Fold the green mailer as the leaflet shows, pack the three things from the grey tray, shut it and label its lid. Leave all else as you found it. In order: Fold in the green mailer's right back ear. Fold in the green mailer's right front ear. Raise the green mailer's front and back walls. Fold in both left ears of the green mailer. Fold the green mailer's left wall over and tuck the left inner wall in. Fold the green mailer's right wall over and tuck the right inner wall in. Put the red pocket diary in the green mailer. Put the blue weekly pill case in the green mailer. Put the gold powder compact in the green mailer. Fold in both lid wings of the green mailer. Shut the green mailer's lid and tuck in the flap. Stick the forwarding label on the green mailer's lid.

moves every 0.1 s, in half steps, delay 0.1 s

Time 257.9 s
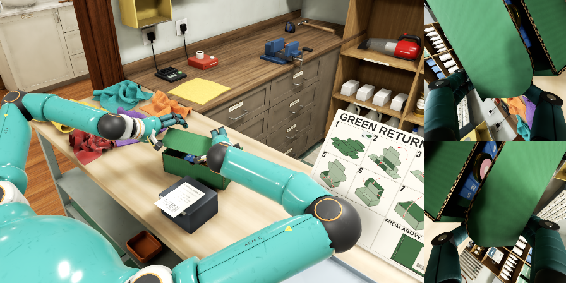C533 R503644462507547588466418547051t500466646i512534647m488533647e544608351 L464640482564547561442582498067t500543645i512459646m488459647e355609467

L488456510484494504500t500508500i500492500
L500466502456484512500t500499501e526462490
Ri500495499 L512474494436478518500e552456492
L514476488430476518500
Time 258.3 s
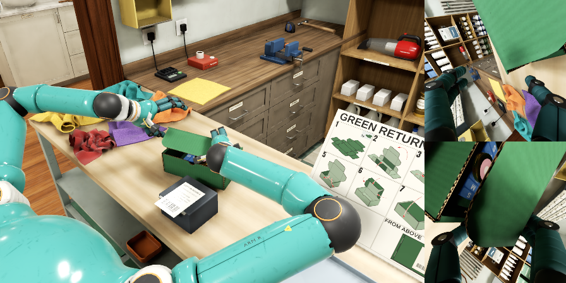C533 R503644462507547588466418547051t500466646i512534647m488533647e544608351 L462631484559558557440578483103t500561645i512442647m488442647e354604465

L512478488430476518500
L512478490428478518500
Ri500495499 L514480490430478518500
L516482490430476518500
